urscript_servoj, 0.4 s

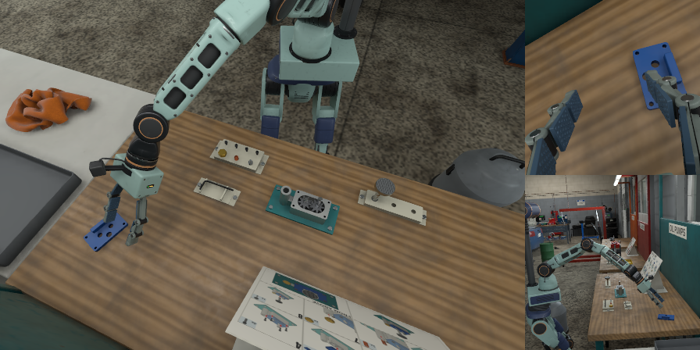R joints 23 59 -25 69 59 19 138, 680 -490 74, 55 -40 -74, -60 -80 -1, 81. Torso joints 367. Base. Camera 888 -139 681, -52 -1 -85, -4 100 1
servoj([0.4090, 1.0294, -0.4449, 1.1990, 1.0348, 0.3359, 2.4002])
rq_move(105)
set_torso([0.367])
set_base([0.000, 0.000, 0.0000])

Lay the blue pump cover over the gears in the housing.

servoj([0.5304, 1.0014, -0.3416, 1.2146, 1.0098, 0.3195, 2.2995])
set_base([0.000, 0.000, -0.0001])
